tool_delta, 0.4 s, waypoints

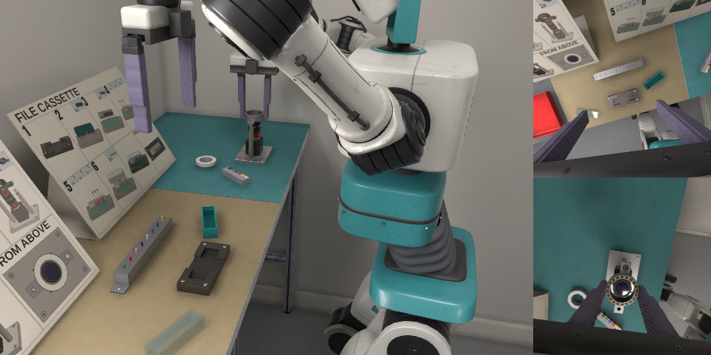R -27 411 1243, 0 100 0, 98 0 -20, 57. L -158 235 713, 0 100 0, 35 0 94, 128. Base. Camera 1404, 1 44 90, 100 -2 0

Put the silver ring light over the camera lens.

R500500504500500501490 L500500500 B500500500
